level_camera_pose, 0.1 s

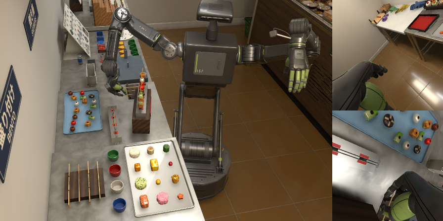R -206 1076 1472, 67 71 20, -74 62 28, 6, tips 15 32 124, 15 62 125, 6 44 74, -9 41 65, -22 39 60. L 532 730 1118, 0 100 0, 6 0 100, 96, tips 15 12 123, 21 -106 124, 4 -106 125, -13 -107 122, -28 -104 102. Base. Camera 1161, 2 63 78, 100 -3 0
R448769618567571520426562528006t500500500i500500500m500500500r500500500l500500500 L633682530500600500506500600096t500500500i500500500m500500500r500500500l500500500 B500500500

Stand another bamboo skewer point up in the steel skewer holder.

R450770627569570520432553550007
